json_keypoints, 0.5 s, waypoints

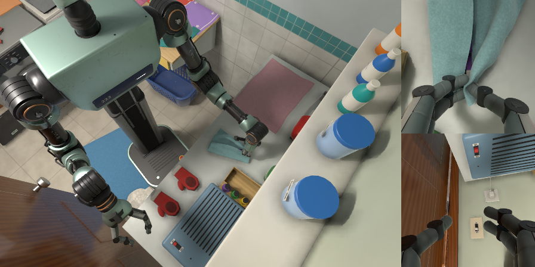R 511 -260 1211, 77 0 -64, 0 100 0, 45, tips 0 -32 145, 12 31 146, -12 30 146. L 497 327 904, 0 0 -100, -54 84 0, 0, tips 0 8 142, 12 -7 145, -12 -9 145. Base. Camera 617 -85 2033, -28 24 -93, 65 76 0
{"right": {"points": [419.0, -260.1, 1288.6, 510.8, -292.7, 1211.4, 510.8, -227.5, 1211.4], "thumb": [0.0, -32.0, 145.2], "index": [11.5, 30.6, 146.5], "middle": [-11.5, 30.1, 146.4]}, "left": {"points": [496.8, 327.9, 1023.6, 491.2, 335.9, 903.6, 502.0, 319.1, 903.7], "thumb": [0.0, 7.7, 142.1], "index": [11.5, -6.9, 144.7], "middle": [-11.5, -8.7, 144.6]}, "base": [0.0, 0.0, 0.000]}

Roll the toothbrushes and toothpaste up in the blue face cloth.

{"right": {"points": [419.3, -260.1, 1288.5, 511.1, -292.7, 1211.2, 511.1, -227.4, 1211.2], "thumb": [0.0, -32.1, 145.2], "index": [11.5, 31.0, 146.8], "middle": [-11.5, 31.1, 146.1]}, "left": {"points": [508.2, 299.9, 1022.0, 501.9, 307.9, 902.1, 513.7, 291.8, 902.0], "thumb": [0.0, -8.6, 133.3], "index": [11.5, 8.0, 137.7], "middle": [-11.5, 6.3, 137.5]}, "base": [-0.1, 0.3, 0.000]}
